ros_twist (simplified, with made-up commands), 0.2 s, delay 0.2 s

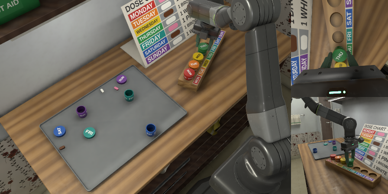R 577 -289 926, 0 0 -100, -94 -34 0, 46. Base. Camera 45 540 1856, 44 -39 -81, -68 -74 -2

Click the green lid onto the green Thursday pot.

twist: {linear: {x: 0.004, y: 0.002, z: -0.013}, angular: {x: 0.00, y: 0.00, z: 0.00}}
gripper: {position: 0.036}
cmd_vel: {linear: {x: 0.000, y: 0.000}, angular: {z: 0.00}}
